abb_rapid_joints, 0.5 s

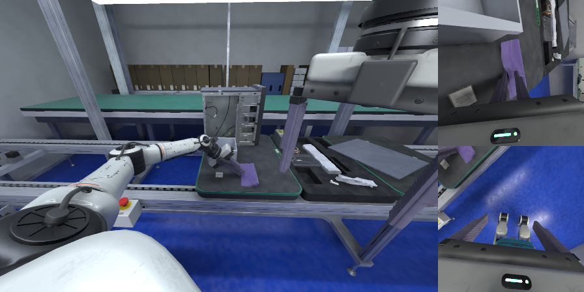R joints 138 -3 -99 69 -42 97 -108, 366 73 348, 0 0 -100, 0 -100 0, 128. L joints 57 65 -63 65 -62 49 24, 623 429 27, 58 -45 -68, 45 -53 72, 20. Torso joints 255. Camera 132 67 501, 60 64 -48, 73 -68 0
T_ROB_R: MoveAbsJ [137.6,-3.3,-98.9,69.2,-41.7,97.1,-108.3], vmax, fine, tool0;
T_ROB_R: g_MoveTo 128.0;
T_ROB_L: MoveAbsJ [56.5,64.5,-62.8,64.7,-62.0,49.0,23.9], vmax, fine, tool0;
T_ROB_L: g_MoveTo 19.5;
Set_torso [254.8];

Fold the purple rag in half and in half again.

T_ROB_R: MoveAbsJ [137.5,-3.3,-98.9,69.1,-41.7,97.2,-108.3], vmax, fine, tool0;
T_ROB_L: MoveAbsJ [59.3,68.2,-61.9,67.4,-63.5,55.9,20.5], vmax, fine, tool0;
